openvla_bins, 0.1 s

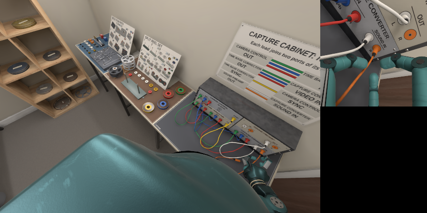R 549 292 631, 71 -36 61, 69 21 -69, 27, tips 0 -21 137, 19 11 136, -19 11 137. Base. Camera 1614, 0 -55 -84

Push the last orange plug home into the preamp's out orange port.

121 131 121 127 121 151 45 128 128 128 128 128 128 128 128 128 128 128 128
